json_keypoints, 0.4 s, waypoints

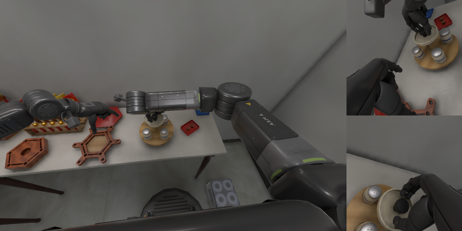R 474 51 167, 0 0 -100, 89 -46 0, 44, tips 15 17 124, 24 76 125, 6 77 125, -10 41 61, -21 40 55. L 425 258 203, 0 0 -100, -74 67 0, 72, tips 15 12 123, 16 -106 124, 7 -44 74, -10 -40 66, -22 -39 60. Base. Head -6 50. Camera 73 -5 654, 63 -7 -78, -10 -99 0
{"right": {"points": [473.7, 50.4, 286.9, 445.5, 65.5, 166.9, 502.8, 36.1, 167.0], "thumb": [14.8, 16.9, 123.9], "index": [23.9, 76.0, 124.8], "middle": [6.3, 76.6, 124.8], "ring": [-9.9, 41.1, 60.6], "little": [-21.5, 39.7, 55.4]}, "left": {"points": [424.8, 258.5, 322.9, 390.9, 289.4, 202.8, 459.3, 227.5, 203.0], "thumb": [14.9, 12.5, 122.9], "index": [15.5, -105.6, 123.6], "middle": [6.5, -43.9, 74.4], "ring": [-10.1, -40.0, 66.1], "little": [-21.6, -38.6, 59.8]}, "base": [0.0, 0.0, 0.000], "head": [-0.100, 0.876]}

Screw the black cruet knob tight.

{"right": {"points": [473.4, 49.1, 309.3, 437.4, 64.5, 189.2, 509.9, 34.1, 189.3], "thumb": [15.1, 7.6, 124.0], "index": [23.8, 86.1, 124.8], "middle": [6.3, 85.6, 124.8], "ring": [-9.9, 41.1, 65.4], "little": [-21.5, 39.7, 57.4]}, "left": {"points": [424.8, 258.6, 322.8, 391.1, 289.3, 202.7, 459.2, 227.7, 203.0], "thumb": [15.6, 12.3, 123.6], "index": [15.6, -105.7, 123.6], "middle": [6.5, -43.9, 74.5], "ring": [-10.2, -40.1, 65.5], "little": [-21.3, -38.6, 59.8]}, "base": [0.0, -0.1, 0.000], "head": [-0.099, 0.874]}
